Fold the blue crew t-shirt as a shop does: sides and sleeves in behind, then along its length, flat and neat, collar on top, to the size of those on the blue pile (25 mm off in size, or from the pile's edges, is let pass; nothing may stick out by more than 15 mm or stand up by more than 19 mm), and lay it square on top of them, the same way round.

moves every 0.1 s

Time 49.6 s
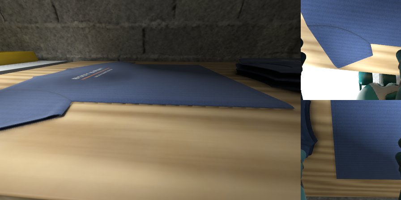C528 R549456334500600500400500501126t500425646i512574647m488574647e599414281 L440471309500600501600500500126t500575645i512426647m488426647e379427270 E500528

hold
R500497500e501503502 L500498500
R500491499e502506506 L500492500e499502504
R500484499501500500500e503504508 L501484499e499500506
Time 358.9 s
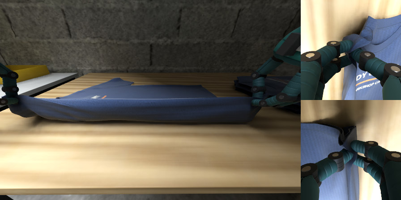C528 R566524303500597526500526403000t500494643i512507645m488507646e630452252 L413523303500597526500474597000t500509645i512495646m488497645e361454235 E500528

R501515483498500500500 L500516484498500500500
R500515484498500500500 L500515485498500500500
R500514486498500500500t500517490m500483492 L500514485
R500513487 L500512486499500500500
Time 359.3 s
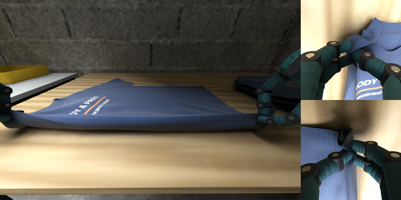C528 R566532295500597523500523403000t500494643i512507646m488507646e631454251 L413531295500597524500476597000t500509645i512495646m488497645e361453233 E500528

R500511488499500500500 L500511488
R500510489499500500500i500484492 L500510489499500500500
R500509491499500500500 L499509490
R500508491 L499508492499500500500
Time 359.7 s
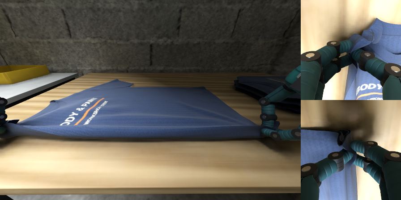C528 R566537290500598522500522402000t500494643i512507646m488507646e631456250 L413535290500597522501478597000t500509645i512495646m488497645e361452232 E500528

R500506493 L500507493
R500505495499500500500 L500505495499500500500
R500504497 L500503497
R501502498 L500502498
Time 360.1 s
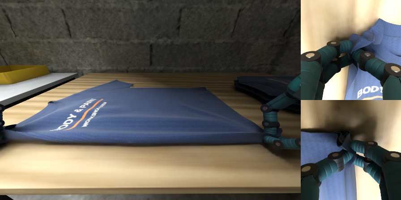C528 R566539288500598521500521402000t500494643i512507646m488507646e632457250 L413538288500598521501479598000t500509645i512495646m488497645e360453231 E500528

hold
R500500499
hold
hold
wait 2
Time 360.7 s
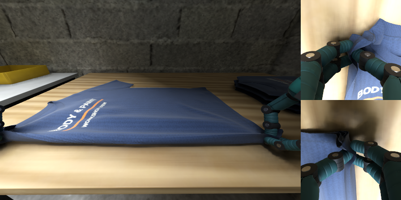C528 R566539287500598521500521402000t500494643i512507646m488507646e632457250 L413538288500598521501479598000t500509645i512495646m488497645e360453231 E500528

R500500498499500500500 L499501497498500500500
R500501496497500500500t500509495i500492496m500491495 L500501495497500500500t500487492i500510494m500507495
R501501494497500500500t500493500i500506499m500506499 L500501494497500500500t500504498i500493499m500491500
R501501494497500500500t500481503i500516501m500517501 L500501494497500500500t500516500i500481500m500480501
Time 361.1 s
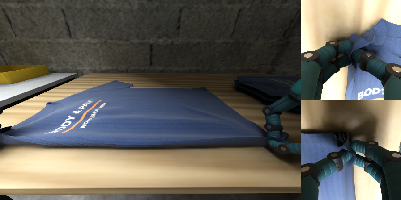C528 R566539286500598518500518402000t500493643i512508645m488508646e632457250 L413538286500598518501482598000t500509644i512494646m488495645e360453231 E500528

R500501494497500500500t500479503i500518501m500519501 L500501494497500500500t500518502i500479501m500478502
R500501495497500500500t500483502 L500500495497500500500t500517502
R500501494497500500500t500493500i500507500m500506500 L500500495497500500500t500507501i500493501m500493501
R500500494497500500500t500499500i500502500 L500501494497500500500t500501500i500498500m500498500
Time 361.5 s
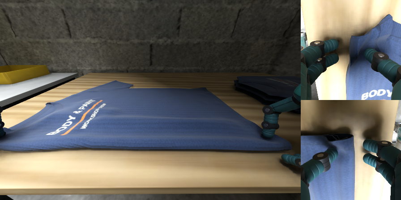C528 R566540283500599513500513401035t500473645i512525646m488525647e632457249 L413539283500599513500487599036t500527646i512475647m488475647e360452231 E500528

R500500494497500500500 L500501494497500500500
R500501495497500500500 L500501494497500500500
R500501495497500500500 L500501495497500500500
R500501494497500500500 L500501494497500500500
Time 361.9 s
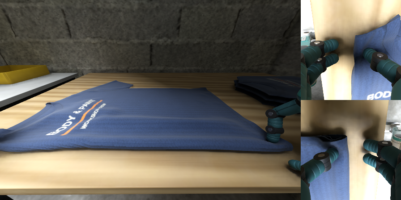C528 R566540280500600508500508400034t500474645i512525646m488525646e632457249 L413539281500600509501491600034t500526646i512475647m488475647e360453231 E500528

R500501494497500500500 L500501494497500500500
R500501495497500500500 L500501494497500500500
R500501497
R500500499
hold
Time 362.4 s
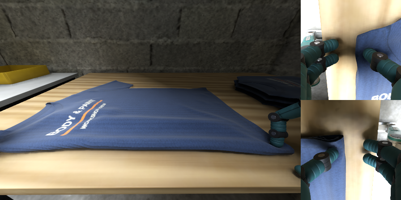C528 R566541278500600505500505400034t500474645i512525646m488525646e632457249 L413539279500600505501495600034t500526646i512475647m488475647e360453231 E500528

hold
R500498500t500497500i500503500m500504500 L500497500t500504500i500496500m500497500
R500495500 L500495500
R500492500t500497500i500503500m500503500 L500492500t500503500i500497500m500497500
R500491500e500501497 L500491500
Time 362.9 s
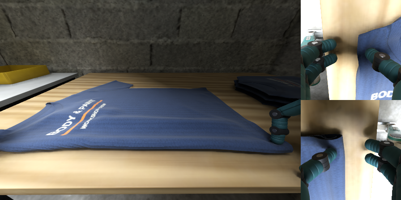C528 R566539279500600505500505400040t500471645i512528646m488528647e632456249 L413537279500600505500495600041t500530646i512472647m488472647e361451231 E500528

R500491500e504513493 L500490500
R500489501e505524491 L500488501
R501487500e503523492 L501486501
R501484505e500512497 L500483505499500500500
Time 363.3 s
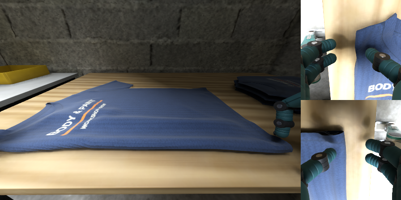C528 R566534279500600505500505400041t500470645i512528646m488528647e634463245 L413533279500600506501494600041t500530646i512471647m488472647e362446230 E500528

R500484510499500500500 L500485510
R499484519 L500485519
R499485528499500499500 L501485527499500500500
R499486535499500499500 L501487535498500500500
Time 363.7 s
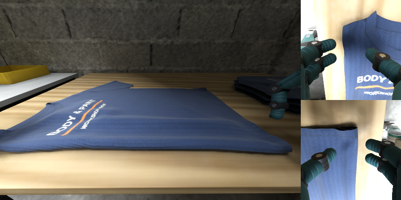C528 R566527286500600504500504400041t500470645i512528646m488528647e632464249 L413525286500600504501496600041t500530646i512471647m488471647e361451233 E500528

R499488540499500500500 L500489540498500500500e504534530
R499492542499500500500 L501492541e508529532
R499496540499500500500 L501496539499500501500e511526532
R499498538 L501500538
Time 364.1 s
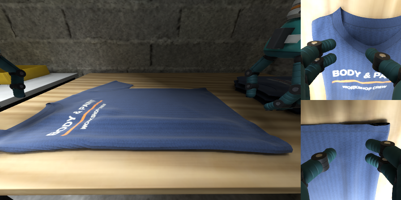C528 R566523301500600502500502400041t500470645i512528646m488528647e627468259 L414522301500600502500498600041t500530646i512471647m488471647e364465247 E500528

R499499537 L500500537
R499501536 L500501536500500500500
R499502535500500500500 L500502535
R499503535 L500503534
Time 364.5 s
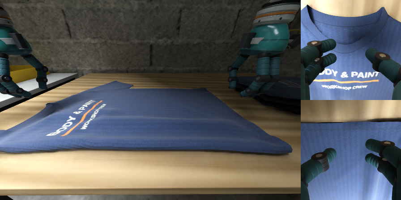C528 R566523319500600500500500400041t500470645i512528646m488528647e620472268 L414522319501600501500499600041t500530646i512471647m488471647e371472259 E500528

R499503534 L500504533500500501500
R499504532 L501505532
R500505530 L500506530
R500506527500500499500 L500506527
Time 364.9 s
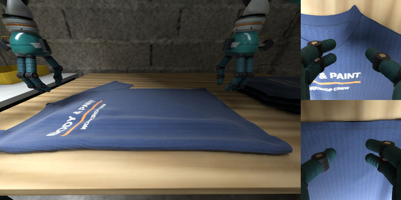C528 R566525333500600500500500400041t500470645i512528646m488528647e612474275 L414524333500600500500500600041t500530646i512471647m488471647e379475268 E500528

R499506524 L500506524
R499507521 L500506521
R500506518 L500506517500501501500
R500504513 L500504512
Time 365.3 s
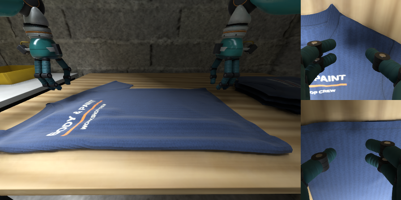C528 R565528342500600500500500400041t500470645i512528646m488528647e606475280 L414526342500600500500500600041t500530646i512471647m488471647e385477275 E500528

R500503508 L500502508
R500501504 L500501504
L500501502
hold
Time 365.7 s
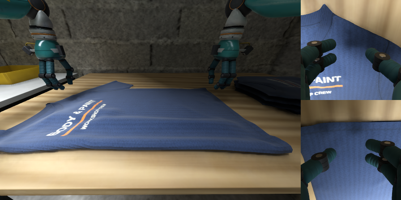C528 R566529345500600500500500400041t500470645i512528646m488528647e604475281 L414527345500600500501500600041t500530646i512471647m488471647e387477276 E500528

R500501500
hold
R500501500 L500501499
R500502500 L500503499
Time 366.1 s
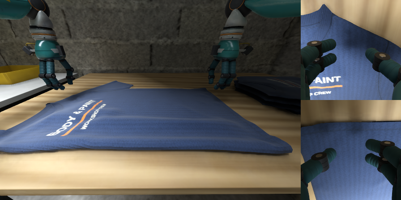C528 R566529345500600500500500400041t500470645i512528646m488528647e604476281 L414527345500600500501500600041t500530646i512471647m488471647e387477276 E500528

R500505500 L500505500
R500508500 L501508500
R500510500 L501511500
R500512500 L500512500
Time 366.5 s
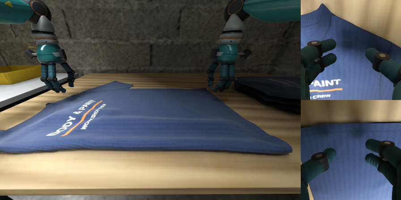C528 R566532345500600500500500400041t500470645i512528646m488528647e604477281 L414531345500600500501500600041t500530646i512471647m488471647e387479276 E500528

R501514500 L500513500
R501514499 L500514500
R500513499 L501514499
R500513500500500501500 L501513499
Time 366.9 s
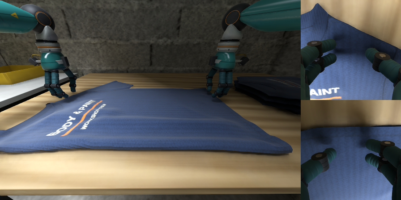C528 R566538345501600500500500400041t500470645i512528646m488528647e604480280 L414537345500600500500500600041t500530646i512471647m488471647e387481276 E500528

R501513500 L501512500
R501511500 L500511500
R500508500 L500509499
R500505500 L500506499
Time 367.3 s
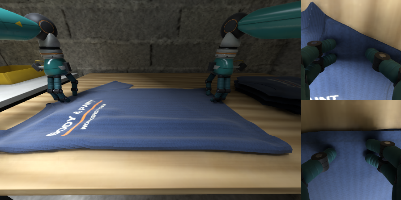C528 R566542345500600500500500400041t500470645i512528646m488528647e603482280 L414541345500600500501500600041t500530646i512471647m488472647e388483276 E500528

R500504500 L500506500
hold
hold
Rt500505500i500496500m500496500 Lt500495500i500505500m500505500
